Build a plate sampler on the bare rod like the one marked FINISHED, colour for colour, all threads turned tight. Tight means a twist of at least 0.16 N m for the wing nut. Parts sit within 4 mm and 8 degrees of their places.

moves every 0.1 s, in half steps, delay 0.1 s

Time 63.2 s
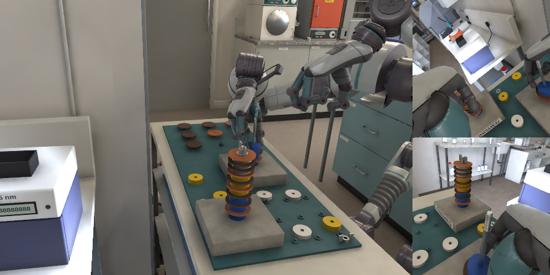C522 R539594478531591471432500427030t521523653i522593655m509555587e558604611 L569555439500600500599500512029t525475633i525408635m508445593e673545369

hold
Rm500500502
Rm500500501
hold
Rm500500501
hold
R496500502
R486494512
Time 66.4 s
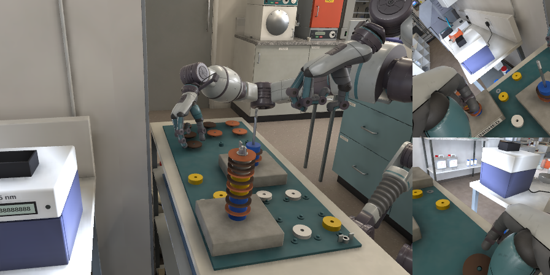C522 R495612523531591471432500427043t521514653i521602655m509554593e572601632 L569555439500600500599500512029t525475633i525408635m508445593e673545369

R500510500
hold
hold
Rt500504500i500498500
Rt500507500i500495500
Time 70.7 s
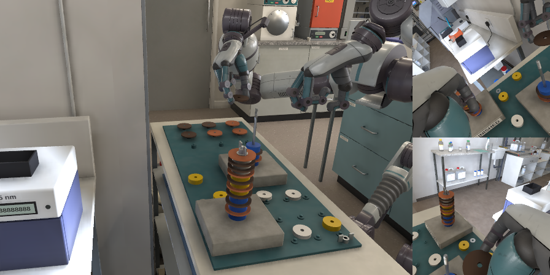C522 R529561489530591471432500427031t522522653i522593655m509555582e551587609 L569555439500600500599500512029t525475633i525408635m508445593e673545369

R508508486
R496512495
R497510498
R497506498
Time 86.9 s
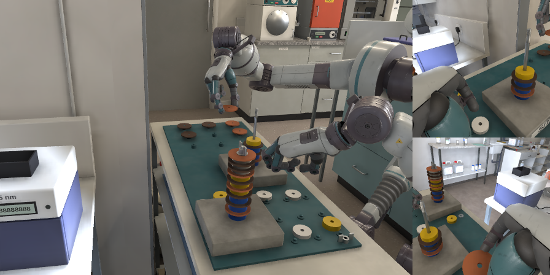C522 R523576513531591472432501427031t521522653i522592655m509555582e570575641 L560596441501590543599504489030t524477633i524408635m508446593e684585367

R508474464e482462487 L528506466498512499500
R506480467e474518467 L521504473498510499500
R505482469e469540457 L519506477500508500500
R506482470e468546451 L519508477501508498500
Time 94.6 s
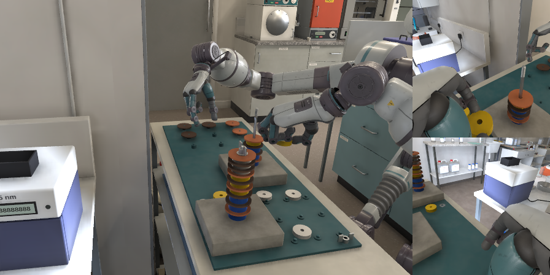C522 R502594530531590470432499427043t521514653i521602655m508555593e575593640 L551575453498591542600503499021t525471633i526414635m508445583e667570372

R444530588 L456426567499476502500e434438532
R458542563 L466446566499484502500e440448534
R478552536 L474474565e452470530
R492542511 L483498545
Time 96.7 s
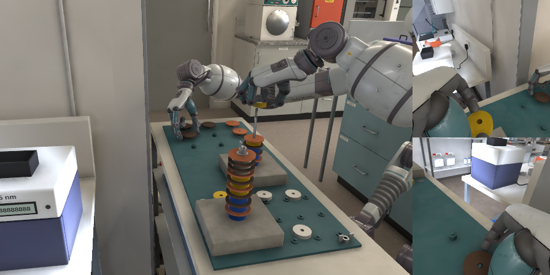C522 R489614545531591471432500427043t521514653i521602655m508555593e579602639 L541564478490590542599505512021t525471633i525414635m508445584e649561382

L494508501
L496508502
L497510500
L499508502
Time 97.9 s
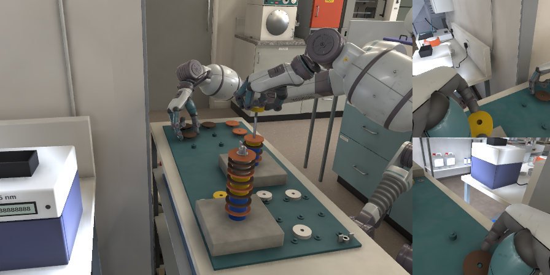C522 R489614545531591471432500427039t521517653i521598655m508555593e579602639 L540568478490590542599505512021t524471633i525414635m508445585e649563383

Rt500504500i500495500 L501564498
R498500499t500504500i500495500 L500570497
Rt500504500i500495500 L500566500
Rt500503500i500497500m500500499 L500556500
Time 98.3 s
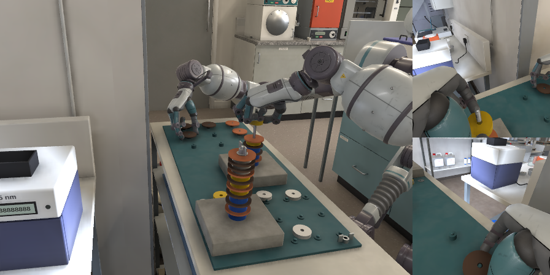C522 R489614545531591471432500427033t522520654i522593655m508554593e578602639 L540579478490590542599505512021t524471633i525414635m508445585e651570382

Rt500506499i500495499m501499496 L500540500e506516499
L500526500
Rt500507499i501493499m500500496 L500514500i500501500
Rm500500496 Lt500501500i500499500
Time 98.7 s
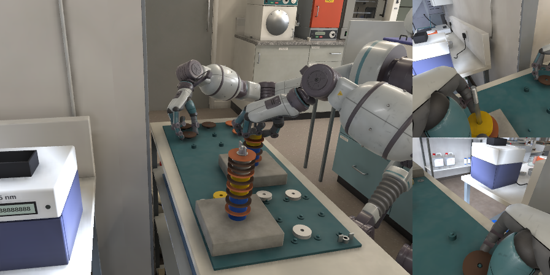C522 R489614545531591471432500427031t521521653i522592655m509554590e578602639 L540588478490590542599505512021t524471633i525414635m508445585e652575382

Rm500500496
Rm500500496 Li500499500
R500500500 Lt500502500i500499500
Rm500501497 Lt500503501i500498500
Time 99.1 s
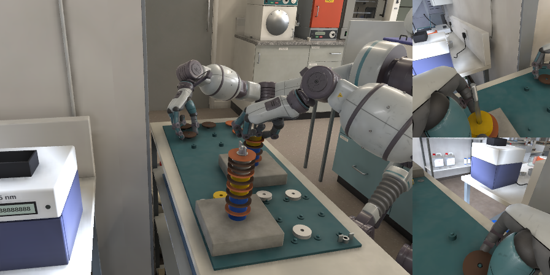C522 R489614545531591471432500427031t521521653i522592655m509554585e578602639 L540588478490590542599505512023t524472633i525413635m508445585e653575382

Lt499506501i499496500
Lt499506501
hold
Lt499503501
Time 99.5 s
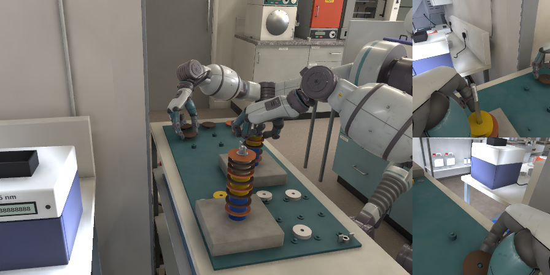C522 R489614545531591471432500427032t521521653i522592655m509555582e578602639 L540588478491590542599505512029t524477633i525409635m508445585e653575382

Lt500499500m500500503
Lt500497499m500501505
R500490500 Lm500501505
R500478500 Lm500500504
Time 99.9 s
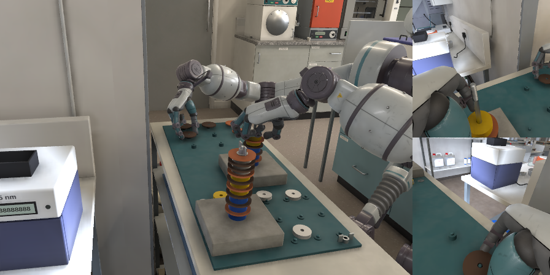C522 R489614545531591471432500427032t521521653i522592655m509555582e578602639 L540589478490590542599505512030t524477634i524408635m508446588e653575382

R502454497 L501494484
R507434490 L504488463
R522424472 L501488432
R538426449 L495496409i500499500m500500501
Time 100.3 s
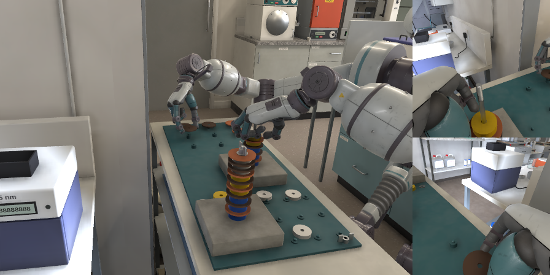C522 R490606544531591471432500427032t521521653i522592655m509555582e577598639 L540588475490590542599505512029t524476633i524408635m508446592e654575380

R550434432 L475514407490504498500
R552438426 L452530422478508497500e490478503
R553444427 L431542437471512497500e469474517
R553444427 L424548437471512497500e460478523
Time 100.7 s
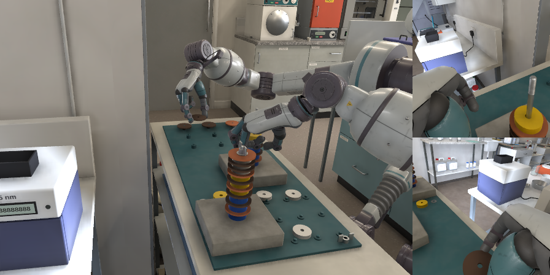C522 R499592531530591472432500427032t521521653i522592655m509555582e573590639 L536590457492593536599505509029t524476633i524408635m508446593e658573378

R552446429 L431550442472510498500e461486524
R549446430 L444546451476508500500
R547448433e471480472 L459546464480506501500
R546450437e463524448 L474550477
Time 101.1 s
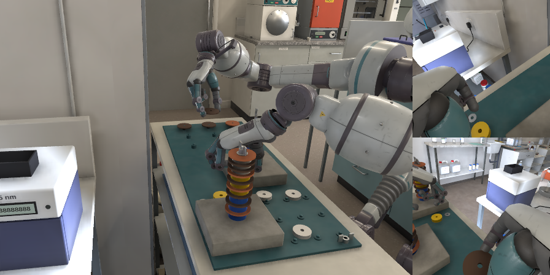C522 R509581517531591472432500427032t521521653i522592655m509555582e568580638 L522600445497598519600503500029t524476633i524408635m508446593e650570382

R545452436e458542431 L485552490
R548450431e456530427 L493534495
R553446425 L497512498
R558442424
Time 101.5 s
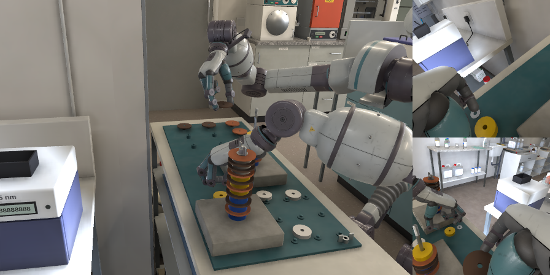C522 R518571504531591471432500427032t521521653i522592655m509555582e560584626 L518609442497599514600503499029t524476633i524408635m508446593e649573384

R559450426
R549470437
R539492451
R521506473
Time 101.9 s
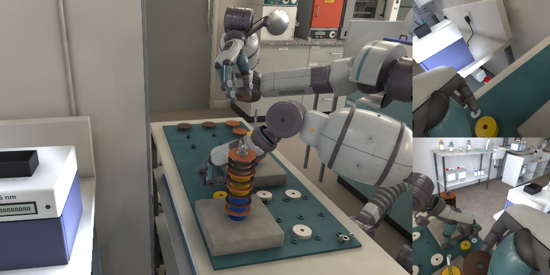C522 R530561489530591471432500427032t521521653i522592655m509555582e551585610 L518609442497599514600503499029t524476633i524408635m508446593e649573384

R506510487498500499500
R496510495t502507499m500500499
R495510497
hold
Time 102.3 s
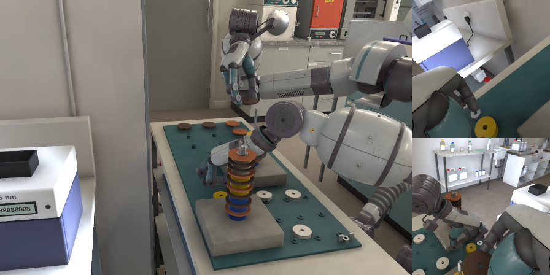C522 R532562485531591471432500427031t521521653i522592655m509555581e550587607 L518609442497599514600504499029t524476633i524408635m508446593e649573384

hold
hold
R503500500 L499504502
R513500492 L490524500
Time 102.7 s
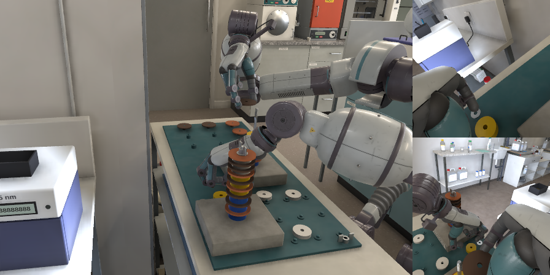C522 R532563484531591471432500427031t522521653i522592655m509555581e550587607 L518609442497599514600504499029t524476633i524408635m508446593e649573384

R524500483499500502500 L480542501
R532500476 L483544500
R529500476499500502500t500506499 L493530500
R521498483 L500516500
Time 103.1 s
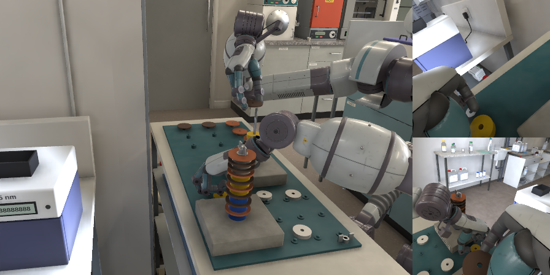C522 R537563481530591470432499427031t522521653i522592655m509555581e549587605 L515616442497599514600503499029t524476633i524408635m508446593e647577386

R513498492
R506502495
R501508496
R499510494
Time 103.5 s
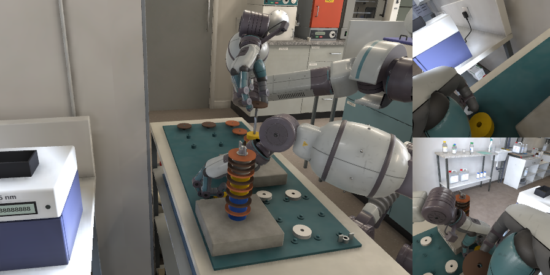C522 R539563479530591470432498427031t522521653i522592655m509555581e549588603 L515617442497599514600504499029t524476633i524408635m508446593e648578386

R498510496
R498508496
R500506497
hold
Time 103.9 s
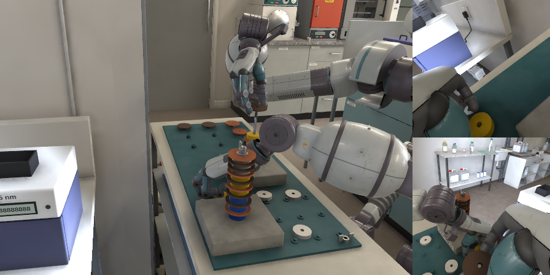C522 R539565478530591470432499427031t522521653i522592655m509555581e549589603 L515617442497599514600504499029t524476633i524408635m508446593e648578386

R500502500
hold
hold
R500504500 Lt500499500i500501500
R500512500 Lt501496500i501505500
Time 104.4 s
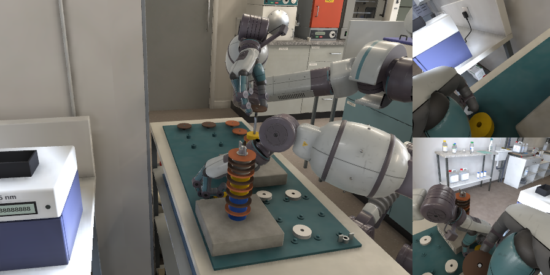C522 R539566478530591470432498427031t522521653i522592655m509555581e549589603 L515617442497599514600504499029t524476633i524408635m508446593e648578386

R500536500
R500560500 Lt500495500i500505500
R500574500 L500500500i500505500
R500570500 Lt500497500i501505500
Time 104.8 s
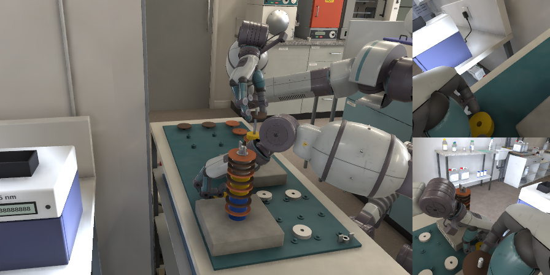C522 R539572478530591470432498427031t522521653i522592655m509555581e551592606 L515617442497599514600504499022t524472633i525413635m508446593e648578386

R500552500 Lt500502500i500501499
R500534500t499505500i500495500 Lt500499499i500502498m500500498
R500516500t500502500i500498500 Lm500501496
Rt501500500i500501500 Lt500496499i500503499
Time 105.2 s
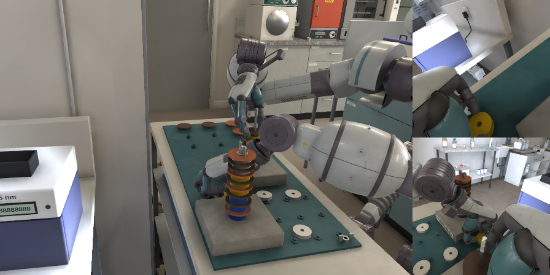C522 R539584478530591470432499427032t522521653i522592655m509555581e555595611 L515617442497599514600504499021t524472633i525415635m508446592e648578386

Rt501499500 Lm500500496
Ri500501500 Li500504500m500500496
Rt500499500 Lm500500496
Rt500497500i500503500 Lm500500496
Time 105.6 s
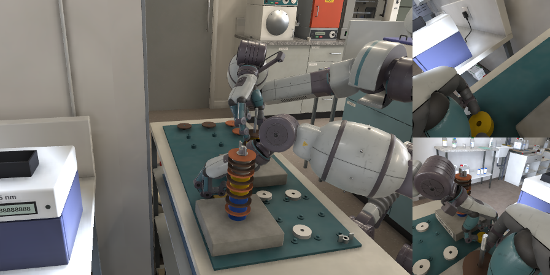C522 R539584478530591470432498427034t522520653i521594655m509555581e555596611 L515617442497599514600504499019t524470633i525415635m508446587e648578386

Rt500493500i500507500m500499504
Rt500494500i500507500m500500507 Lm500499497
Rt499497500m500500508
Rm500500507
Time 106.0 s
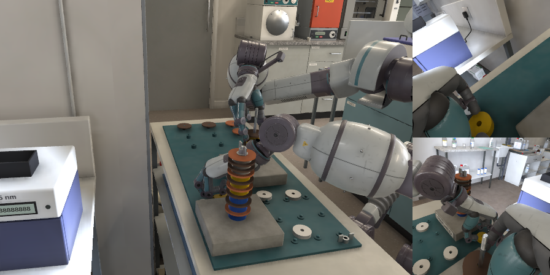C522 R539584478530591470432498427043t522514653i521601655m509554586e555596611 L515617442497599514600504499019t524469633i525415636m508445582e648578386

hold
Rt500501500m500500503
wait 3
R496498502 L500500500
R485494514 L500494500
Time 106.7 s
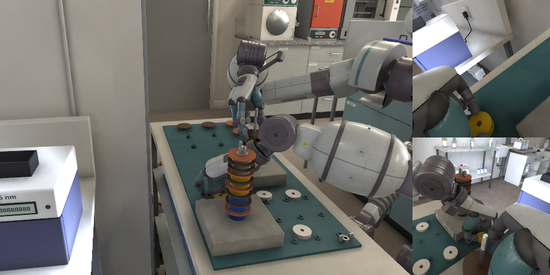C522 R539584478530591470432498427043t521514653i521601655m509554593e555596611 L515617442497599514600504499019t524469633i525415636m508445581e648578386

R471488528 L500488500
R456488549 L500480500
R449492567 L502472501e497480498
R462500576 L502460504e498474496
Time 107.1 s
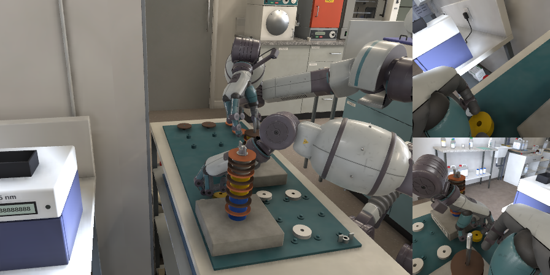C522 R532582485530591470432498427043t521514653i521601655m509554593e558591619 L515615442497599514600504499019t524469633i525415636m508445581e647576386

R483506576 L504452505e498472496
R498510572e548434592 L508450506e498474496
R501508562e543448574 L511452508500498500500e501474496
R503508551e535490544 L517458514
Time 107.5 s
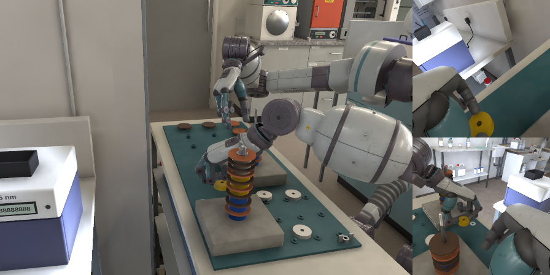C522 R528583500530591470432498427043t521514653i521601655m509554593e567581636 L516605443496599514600504499019t524469633i525415636m508445581e647571385

R504510547e529542515 L519460515500498500500
R504510547e526568501 L519464515501496498500
R503510556e529578496 L522456520501496498500
R505514577e542584503 L534442531500496500500
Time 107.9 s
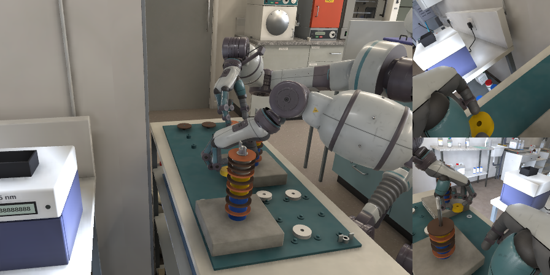C522 R529585509530591470432498427043t521514653i521601655m509554593e572589638 L520598445496599514600504501019t524469633i525415636m508445581e648567384

R507518595503498500500e553584508 L544426538498494499500
R509518606 L551418543498492499500
R508518611 L551414546501494498500
R508520611504500498500 L552416544501494498500
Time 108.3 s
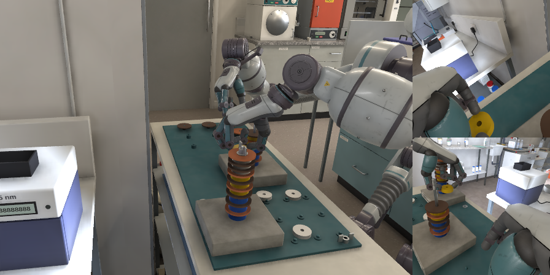C522 R530588526530591470432498427043t521514653i521601655m509554593e582607639 L528584452495599513600504506019t524469633i525415636m508445581e649560382

R506520609 L549416544501494498500e499444502
R506520609 L550418547501492498500
R506520609 L543428550500492497500
R506520609 L525454554498496499500
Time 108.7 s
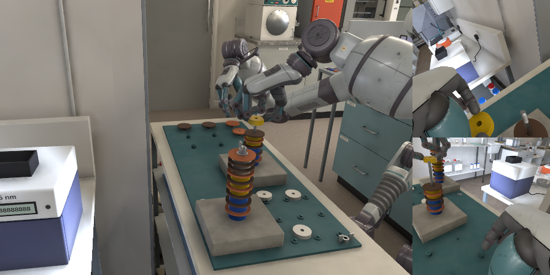C522 R532592552530591470431498427043t521514653i521601655m509554593e598622641 L540566463494599514599504511019t524469633i525415636m508445581e649548383

R505522608 L506480551
R506528607 L494504530
R505536594 L491510506
R504548561e552502527 L493512495
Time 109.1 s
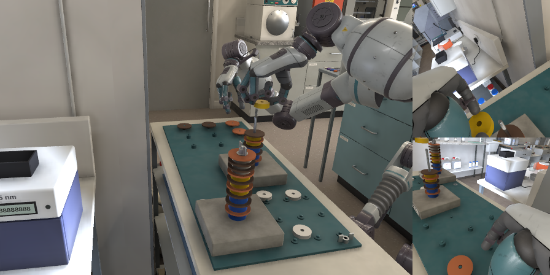C522 R534596572530591470431498427043t521514653i521601655m509554593e606627642 L541562471495599513599504512019t524469633i525415636m508445581e646545385

R501550530e553484539 L495508497
R502532511e533482530
R500512503501500498500
R498502499
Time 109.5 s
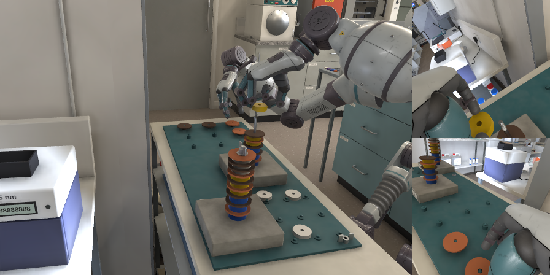C522 R535605580531591471432500427043t521514653i521601655m509554593e616626647 L540563470495599513599504512019t524469633i525415636m508445581e646546386

hold
hold
R495516494 L502500514
R489532488 L503498527500500503500
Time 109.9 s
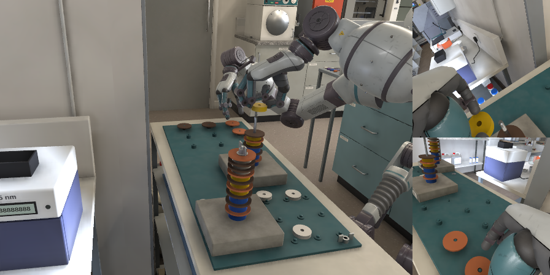C522 R534605580531591471432500427043t521514653i521601655m509554593e616626647 L540563470495599513599504512019t524469633i525415636m508445581e645546386

R488540489 L502498536e486492512
R492536494 L503498534e486490512
R497526498 L502498526e491488509
R501518498 L502500514e493498507
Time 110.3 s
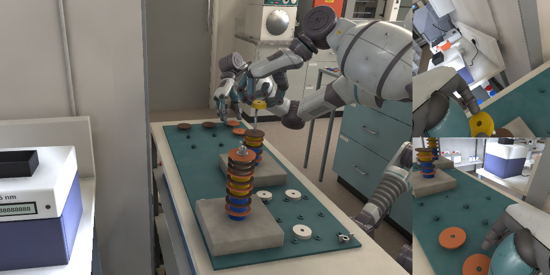C522 R532612578531591471432500427043t521514653i521601655m509554593e617628647 L541563476494599513599505512019t524469633i525415636m508445581e643545388

L498502503e499498502
L496510499e500504500
L494510498e500504500
L496510499e496510502
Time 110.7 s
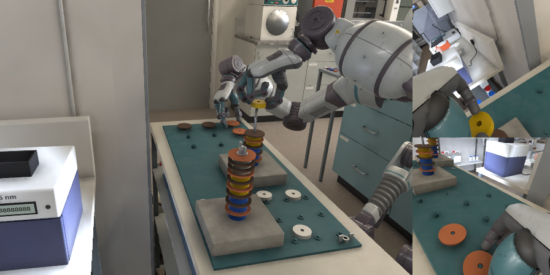C522 R533614578531591471432500427043t521514653i521601655m509554593e618629646 L541564478494599513599505512019t524469633i525415636m508445581e643545389

L497510498e497510500
L497508498e501504498
Le500504500
L500502500
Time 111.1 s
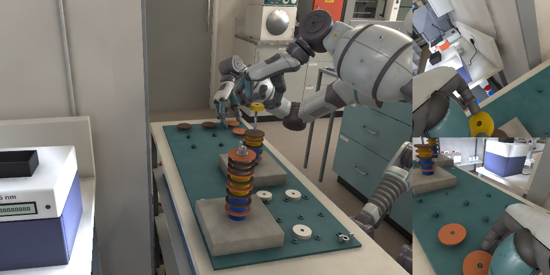C522 R533614578531591471432500427043t521514653i521601655m509554593e618629646 L540566478494599513599505512019t524469633i525415636m508445581e642546389

Lt501497499i501505498m500500499
hold
Rt500502500i500499500 L500500500499500502500
Rt500505500i500495500 L502502501496500512500
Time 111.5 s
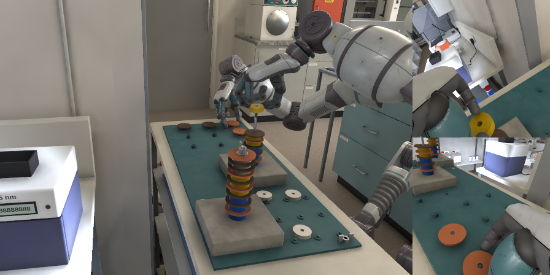C522 R533614578531591471432500427043t521514653i521601655m509554593e618629646 L540566478494599513599505512019t525469633i525416636m508445581e642547389

Rt500505500 L504510501495500521500
R500500500t500504500i500495500 L504534501496500517500
Rt500504500i500495500 L502558501e511534488
Ri500494500 L498570499e509534491
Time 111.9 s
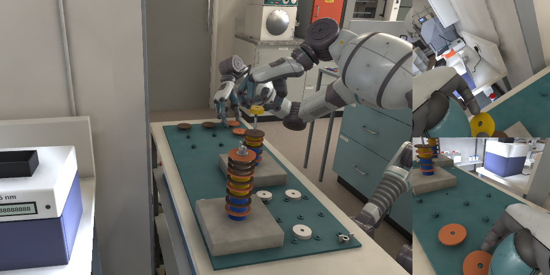C522 R533614578531591471432500427036t521519653i521596655m509554593e618629646 L540569478484598511598515512019t525469633i526416636m508445580e644550386

Rt500504500i501494500 L498564499
Rt500501500i500497500 L500548500
Rt501505499i501495499m500500497 L502532501t499498500i500504499
Rt501506499m500499496 L499514502t500499500i500501500
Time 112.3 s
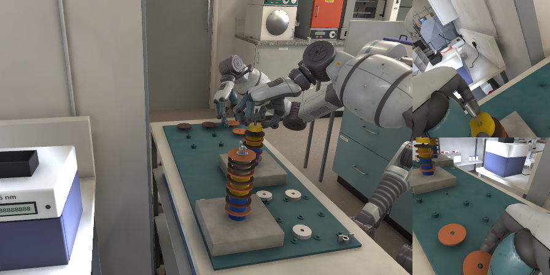C522 R533614578531591471432500427032t521520653i522593655m509554593e618629646 L540581478484598511598515512019t525469633i526416636m508445580e646557385

Rt501508499i501493499m500500496 Lt500501500i500499500
Rm500500496
Rt500507500m500500496 Lt500502500i500499500
Rt500506500m500500496 Li500498500
